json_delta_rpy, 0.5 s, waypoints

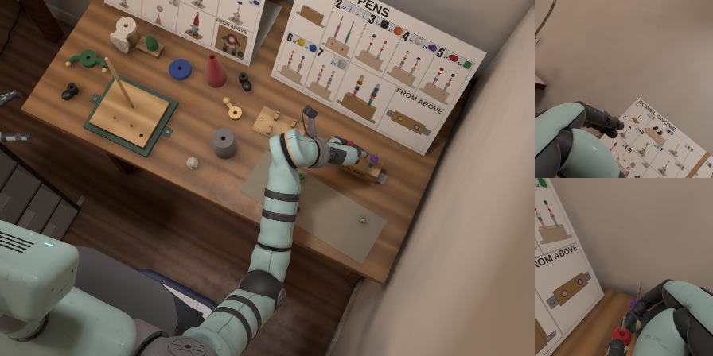R 634 -307 108, 61 -1 -79, -1 -100 0, 6, tips 15 25 90, 15 51 92, 6 37 56. L 350 329 210, 72 -69 -1, -69 -72 -9, 81, tips 13 10 103, 18 -89 104, 3 -89 105. Base. Camera 141 -353 1368, 26 13 -96, 44 -90 -1

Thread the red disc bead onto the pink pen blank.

{"right": {"position": {"x": 0.1, "y": 0.0, "z": 0.2}, "grip": 0.13, "thumb": {"thumb_x": -0.5, "thumb_y": -3.7, "thumb_z": 0.4}, "index": {"index_x": -0.2, "index_y": 3.6, "index_z": -0.4}, "middle": {"middle_x": 0.0, "middle_y": 0.0, "middle_z": 0.1}}, "left": {"position": {"x": 0.0, "y": -0.2, "z": 0.0}}, "base": {"forward": 0.0, "left": 0.1, "turn_left": 0.0}}
